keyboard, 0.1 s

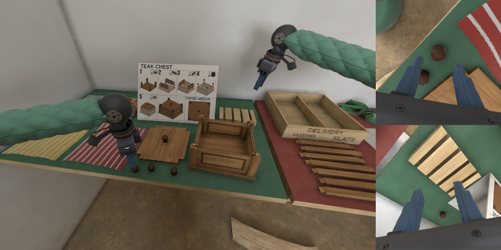R 336 299 710, -16 98 11, -64 -2 -77, 43. L -199 435 379, 1 100 0, -38 0 93, 43. Camera 501, 0 60 80, 100 0 0

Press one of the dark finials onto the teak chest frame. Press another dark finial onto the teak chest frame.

R> a5 f5 w15 i1 q3 j1
